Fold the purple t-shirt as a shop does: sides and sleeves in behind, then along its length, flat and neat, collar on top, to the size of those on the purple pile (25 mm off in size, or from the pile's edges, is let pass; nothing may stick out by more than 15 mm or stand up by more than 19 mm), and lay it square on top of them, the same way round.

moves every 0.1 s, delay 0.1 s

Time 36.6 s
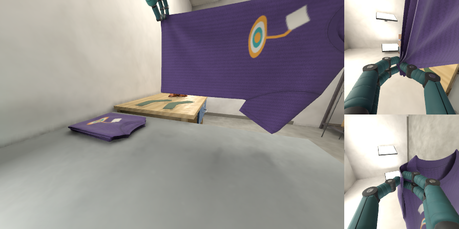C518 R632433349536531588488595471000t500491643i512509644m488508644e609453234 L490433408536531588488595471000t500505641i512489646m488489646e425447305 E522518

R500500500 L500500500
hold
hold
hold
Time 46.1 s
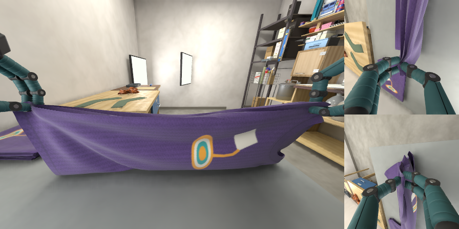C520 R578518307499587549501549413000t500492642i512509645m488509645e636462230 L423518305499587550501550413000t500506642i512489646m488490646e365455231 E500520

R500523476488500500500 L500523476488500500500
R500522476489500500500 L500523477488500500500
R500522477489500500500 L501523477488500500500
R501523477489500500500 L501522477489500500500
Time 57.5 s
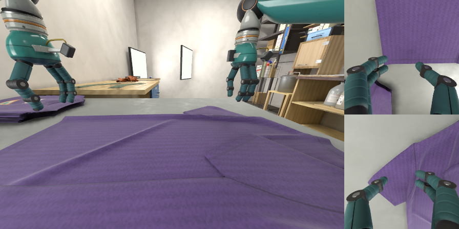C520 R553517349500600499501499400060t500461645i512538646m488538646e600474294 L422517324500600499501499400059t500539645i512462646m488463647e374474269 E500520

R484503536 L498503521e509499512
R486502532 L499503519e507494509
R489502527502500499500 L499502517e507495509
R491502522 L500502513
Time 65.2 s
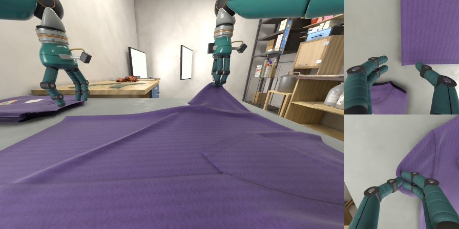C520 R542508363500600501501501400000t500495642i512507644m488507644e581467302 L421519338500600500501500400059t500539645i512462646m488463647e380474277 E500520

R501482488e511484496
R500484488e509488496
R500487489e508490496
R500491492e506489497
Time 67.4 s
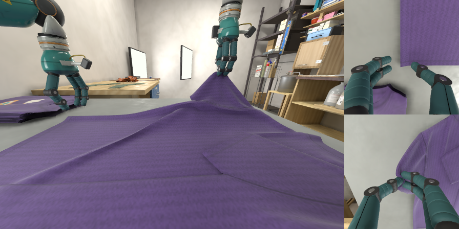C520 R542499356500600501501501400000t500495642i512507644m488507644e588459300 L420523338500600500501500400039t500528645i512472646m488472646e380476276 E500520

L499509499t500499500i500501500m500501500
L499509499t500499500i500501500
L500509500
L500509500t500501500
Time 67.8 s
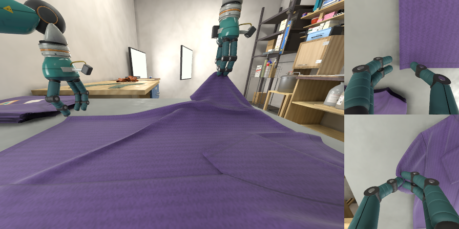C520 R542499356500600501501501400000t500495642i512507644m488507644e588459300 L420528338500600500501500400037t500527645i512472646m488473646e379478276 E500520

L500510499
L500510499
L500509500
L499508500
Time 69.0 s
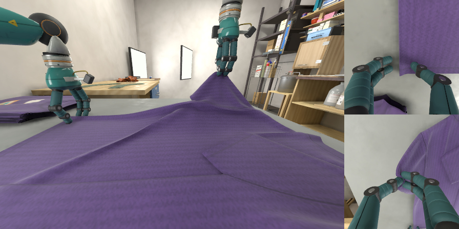C520 R542499356500600501501501400000t500495642i512507644m488507644e588459300 L420533338500600500501500400038t500528645i512472646m488473646e379480275 E500520

Lt500499500i500501500m500501500
Lt500491498i500506499m500506499
Lt500500501i500499500m500500501
Lt500494499i500504500m500504500
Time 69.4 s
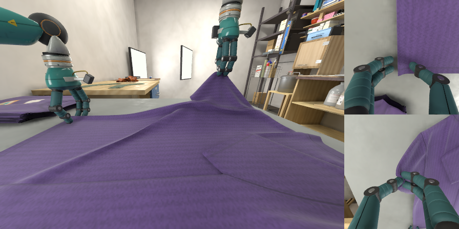C520 R542499356500600501501501400000t500495642i512507644m488507644e587459300 L420533337500600500501500400029t500523644i512476646m488477646e379480275 E500520

Lt500501501i500499501m500499501
L499502499t500493498i500505499m500505498
Lt500502501i500499500m500499500
Lt500494499i500505499m500506499
L500501500t500490497i500508498m500509498
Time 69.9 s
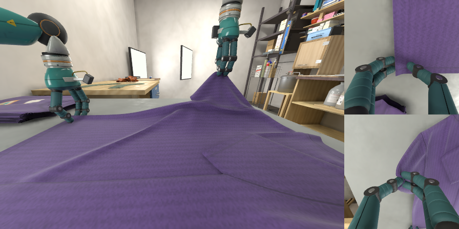C520 R542499356500600501501501400000t500495642i512507644m488507644e587459300 L420533337500600500501500400024t500520644i512478646m488479646e379480275 E500520

Lt500482493i500515496m500515495
L500501499t500483493i500515496m500514495
Lt500491497i500509498m500508498
Lt500501502i500501501m500502501
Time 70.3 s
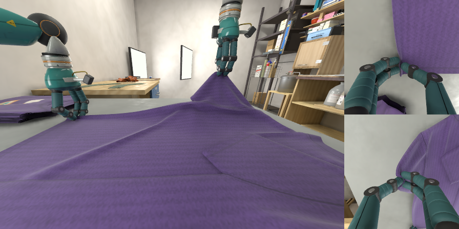C520 R542499356500600500501500400000t500495642i512507644m488507644e588459300 L420533337500600500501500400000t500504639i512491642m488492642e379480275 E500520

Lt500503503i500499502m500500502
Lt500504503i500497502m500498502
L499500499t500508504i500495502m500494502
Lt500511504i500493502m500492502
Lt500511503i500494502m500492502
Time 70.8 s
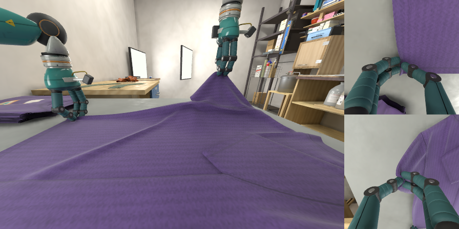C520 R542499356500600501501501400000t500495642i512507644m488507644e588459300 L420533336500600500501500400002t500508642i512489645m488490645e378480274 E500520

Lt500510502
Lt500506503i500500501m500499501
Lt500505502
L500502499t500502502i500503500m500502500
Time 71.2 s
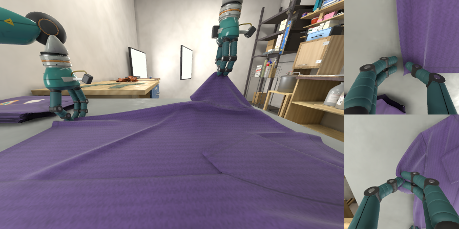C520 R542499356500600501501501400000t500495642i512507644m488507644e588459300 L420533336500600500502500400017t500517645i512484647m488483647e378480274 E500520

Lt500497499i500504499m500503499
Lt500499500i500502500m500502500
L500502499t500496499i500504499m500504499
L500502499t500500501i500501500m500501500
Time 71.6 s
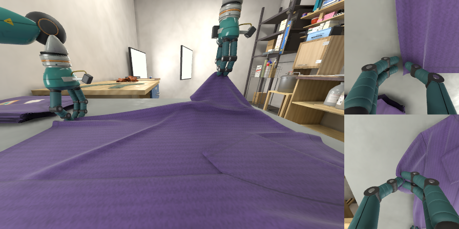C520 R542499356500600501501501400000t500495642i512507644m488507644e587459300 L420533336500600500501500400013t500516645i512487647m488485646e378480274 E500520

Lt500497501i500505500m500504500
Lt500497501
Lt500496500i500505500m500504500
Lt500496500i500505500m500504500
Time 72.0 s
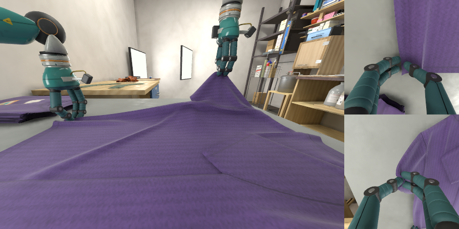C520 R542499356500600501501501400000t500495642i512507644m488507644e587459300 L420533336500600500502500400005t500512645i512491647m488489646e378480274 E500520

Lt500496500i500505500m500504500
Lt500496501i500505500m500504500
Li500506500m500504500
Lt500496500m500505500
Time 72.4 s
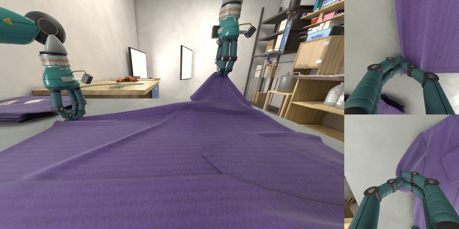C520 R542499356500600501501501400000t500495642i512507644m488507644e587459300 L420533336500600500502500400000t500508646i512494648m488493647e378480274 E500520

Lt500501500m500505500
Lm500506499
Lt500489495i500511495m500508496
Lt500476487i500520489m500517490
Lt500466478i500528482m500524484
Lt500467477i500528482m500525484
Lt500468478m500524485
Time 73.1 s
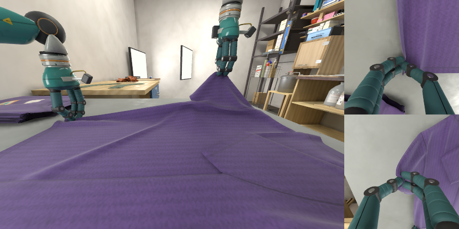C520 R542499356500600501501501400000t500495642i512507644m488507644e588459300 L420533336500600500502500400000t500506645i512498647m488497646e378480274 E500520

hold
Lt500469479
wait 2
L500500500
L500497500
L500493499
L500489498
L500490496
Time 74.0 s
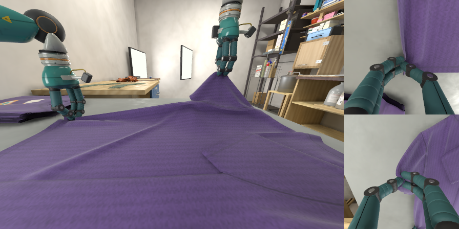C520 R542499356500600500501500400000t500495642i512507644m488507644e588459300 L420531336500600500502500400000t500506645i512498647m488497646e378479274 E500520

L501493493
L500495489
L500497486
L500500485
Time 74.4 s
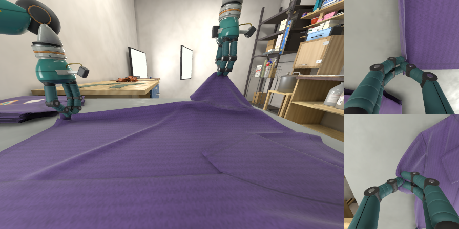C520 R542499356500600501501501400000t500495642i512507644m488507644e588459300 L420528332500600500501500400000t500506645i512498647m488497646e376477271 E500520

L500502486
L500504488
L500507491
L500510495
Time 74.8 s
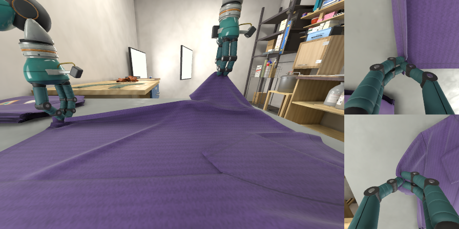C520 R542499356500600501501501400000t500495642i512507644m488507644e588459300 L420529326500600500501500400000t500506645i512498647m488497646e373476268 E500520

L500512498
L500510499
L500507500
hold
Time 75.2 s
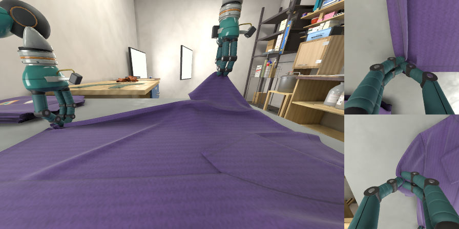C520 R542499356500600501501501400000t500495642i512507644m488507644e588459300 L420532325500600500502500400000t500506645i512498647m488497646e373478267 E500520

hold
L500505498
L500505496
L500505493
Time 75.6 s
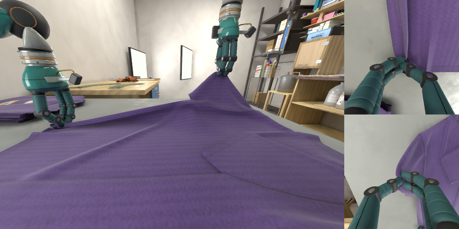C520 R542499356500600501501501400000t500495642i512507644m488507644e587459300 L420533325501600500502500400000t500505645i512498647m488497646e373478267 E500520

L500505490
L500505488
L500505487
L500505487
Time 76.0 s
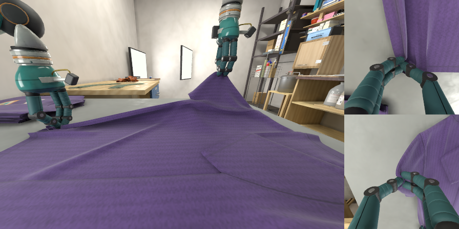C520 R542499356500600501501500400000t500495642i512507644m488507644e587459300 L420533321501600501502501400000t500505645i512498647m488497646e371476265 E500520

L499505487
L499505488
L499505488
L499505487
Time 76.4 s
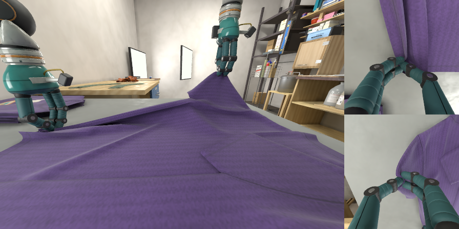C520 R542499356500600501501501400000t500495642i512507644m488507644e587459300 L420533317501600501502501400000t500505645i512498647m488497646e369475262 E500520

L499505487
L500505487
L500505489
L499505491
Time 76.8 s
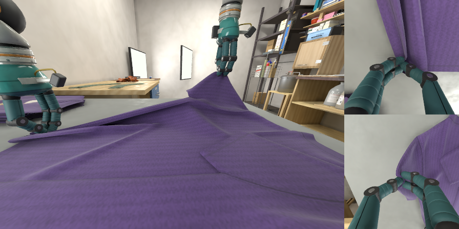C520 R542499356500600501501501400000t500495642i512507644m488507644e587459300 L420533313501600501502501400000t500505645i512498647m488497646e368473259 E500520

L499505493
hold
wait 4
L499502499
L499499500
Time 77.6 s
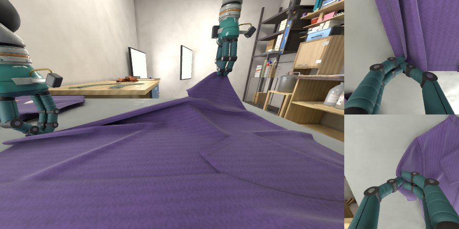C520 R542499356500600501501501400000t500495642i512507644m488507644e587459300 L420533311501600500502500400000t500505645i512498647m488497646e367473258 E500520

L499493503
L499488507
L499488510
L499491513
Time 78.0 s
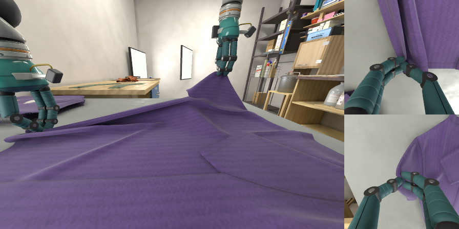C520 R542499356500600501501501400000t500495642i512507644m488507644e588459300 L420530312500600500502500400000t500505645i512498647m488497646e368472259 E500520

L500495516
L500497518
L499498520
L499498521
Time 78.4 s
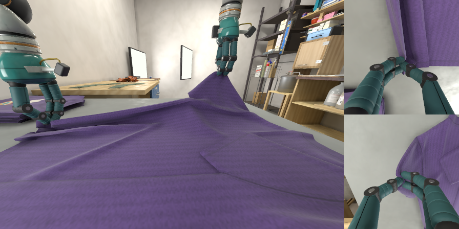C520 R542499356500600501501501400000t500495642i512507644m488507644e588459300 L420527320500600500501500400000t500505645i512498647m488497646e371474265 E500520

L500499521
L499499521
L499500520
L500501519
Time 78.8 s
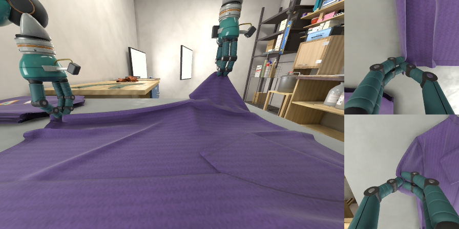C520 R542499356500600501501501400000t500495642i512507644m488507644e588459300 L419526328500600499501499400000t500505645i512498647m488497646e374476269 E500520

L500501518
L499501516
L499501511
L499501507
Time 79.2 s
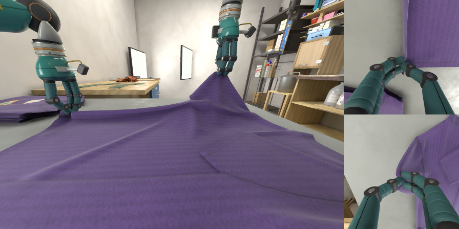C520 R542499356500600501501501400000t500495642i512507644m488507644e588459300 L419527335501600499501499400000t500505645i512498647m488497646e378478274 E500520

L500501503
hold
hold
L500500500
hold
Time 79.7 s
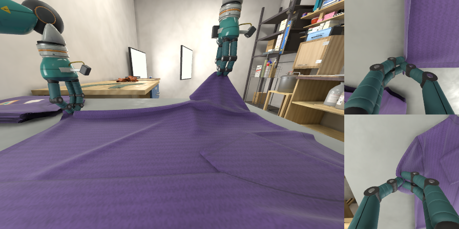C520 R542499356500600501501501400000t500495642i512507644m488507644e588459300 L419527337500600500501500400000t500506645i512498647m488497646e379478275 E500520

hold
R500499498 L500499499
R500497496 L500497498
R500495492 L500494497
R500494488e509493495 L500492495
R500493484e512488493 L500491493
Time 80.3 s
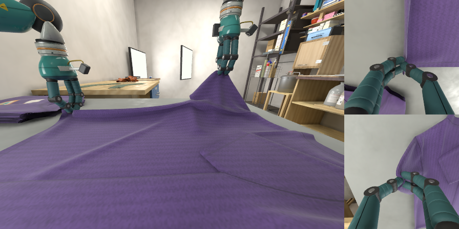C520 R542497354500600501501501400000t500495642i512507644m488507644e590458298 L419525336500600500502500400000t500505645i512498647m488497646e378477274 E500520

R500492482e513491493 L500490492
R500494481e513496493 L500491491
R500493482 L500490491
R501493482 L500491490
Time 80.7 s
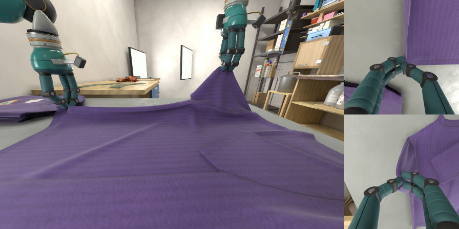C520 R542495347500600501501501400000t500495642i512507644m488507644e594455296 L419521333500600500501500400000t500505645i512498647m488497646e377475273 E500520

R500497481 L500494489
R500498481499500501500 L500495490
R500499481 L500495489
R501499481 L500495488
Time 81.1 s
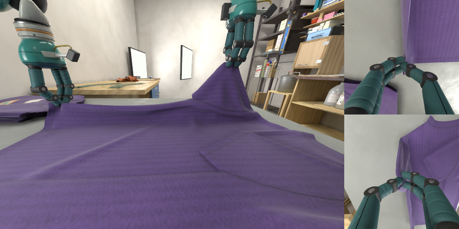C520 R543493338500600501501501400000t500495642i512507644m488507644e600454293 L419518328500600500501500400000t500505645i512498647m488497646e374472270 E500520

R500499481 L500495488
R500499481 L500496488
R500500481 L500496487
R501500483 L500497488
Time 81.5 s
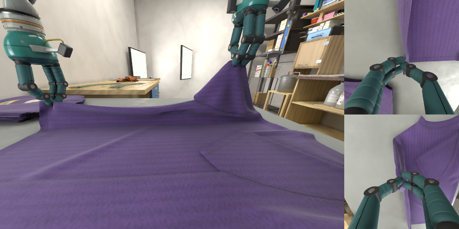C520 R543492330500600501501501400000t500495642i512507644m488507644e604454290 L419516323500600500501500400000t500505645i512498647m488497646e371470266 E500520

R500499485 L500498489
R500499489 L500499492
R500500493 L500500495
hold
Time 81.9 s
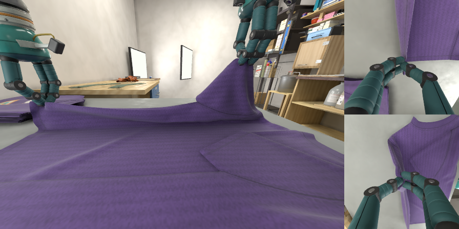C520 R543492325500600501501501400000t500495642i512507644m488507644e606454289 L419515319500600500501500400000t500505645i512498647m488497646e370469264 E500520

hold
hold
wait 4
R500501500
Re500496499 L500501500e500497499
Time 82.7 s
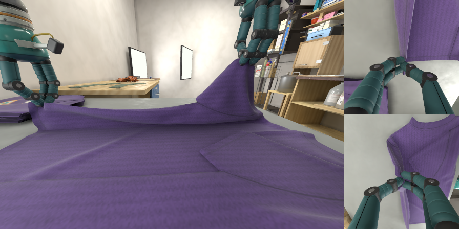C520 R543492324500600500501500400000t500495642i512507644m488507644e606454289 L419515318500600500501500400000t500505645i512498647m488497646e370469264 E500520

R500501500 Le500495498
R500501500e501492497 L500501500e501493499
Re500492497 Le501493498
R500502500e500489496 L500502500e502491498
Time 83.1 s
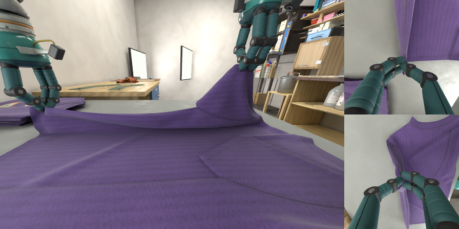C520 R543497323500600500501500400000t500495642i512507644m488507644e606455287 L419520318500600500501500400000t500505645i512498647m488497646e370471263 E500520

Re500486494 Le502488497
Re499487494 L500503499499500500500e503489497
R500501500e498485493 Le504488496
Re497484492 Le505488495
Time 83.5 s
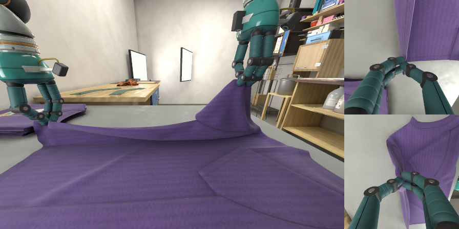C520 R543507322500600500501500400000t500495642i512507644m488507644e606459283 L419530317500600499501499400000t500505645i512498647m488497646e372476260 E500520

Re496483491 Le506487494
R500501499e495483490 Le507487494
R500501499e494485490 L500501499e507489494
Re494487491 L500500499e507491494
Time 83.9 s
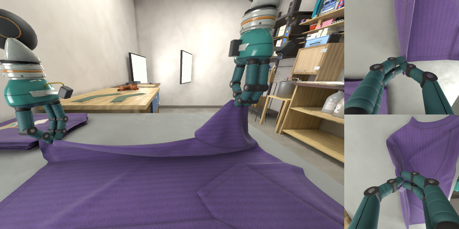C520 R543518321500600500501500400000t500495642i512507644m488507644e605465279 L419541316500600499502499400000t500505645i512498647m488497646e374482257 E500520

R500500500e495490492 Le506493495
R500498500e496492493 L500499500501500500500e505494496
Re497495495 L500499500e503496497
Le502498498
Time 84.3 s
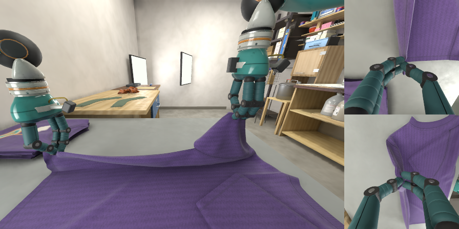C520 R543525321500600500501500400000t500495642i512507644m488507644e602467275 L419549315500600499502499400000t500505645i512498647m488497646e376487255 E500520

hold
hold
R500498500
hold
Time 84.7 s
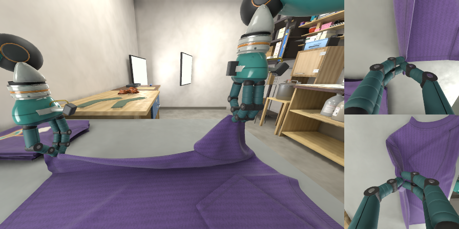C520 R543526321500600500501500400000t500495642i512507644m488507644e602468275 L419550315500600499502499400000t500505645i512498647m488497646e377487254 E500520

hold
hold
hold
R500499498 L500499499
R500500495501500500500 L500499498501500500500
